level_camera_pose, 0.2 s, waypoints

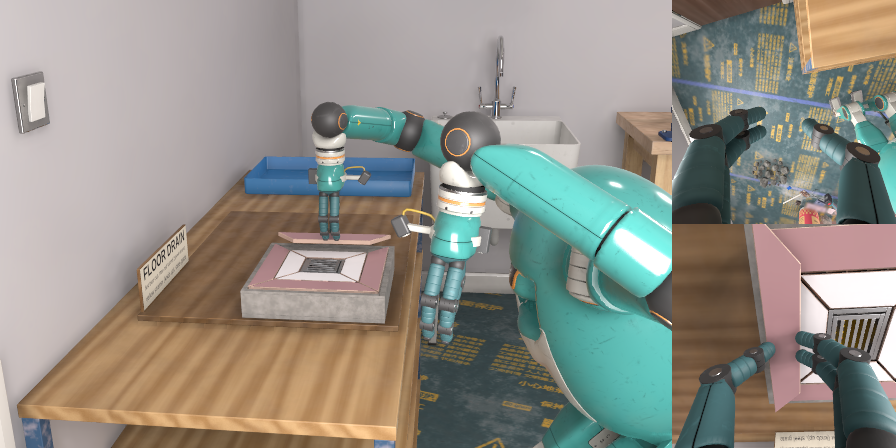R -18 516 1539, 1 100 0, -13 0 -99, 22, tips 0 -18 145, 12 21 147, -12 21 147. L 129 429 898, -13 99 -8, 35 12 93, 39, tips 0 29 145, 12 -28 147, -12 -28 147. Base. Camera 628, -1 31 95, 100 2 0
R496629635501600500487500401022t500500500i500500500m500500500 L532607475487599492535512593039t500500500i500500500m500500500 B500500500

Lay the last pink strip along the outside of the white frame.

R496629635501600500487500401007t500515494i500488496m500488496 Lt500501501i500500499m500499500
